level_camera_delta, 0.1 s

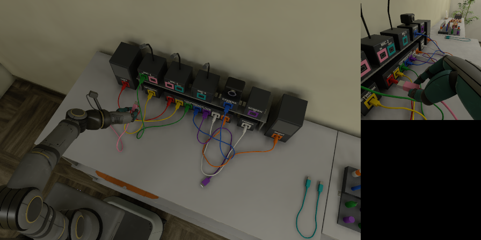R -184 846 436, 24 70 67, 94 0 -34, 3, tips 15 27 104, 15 48 106, 5 38 52. Base. Camera 1000, -1 91 42, 100 1 0

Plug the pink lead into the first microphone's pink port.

R507498499500500500497t502515495i501486494m500500500 B500500500
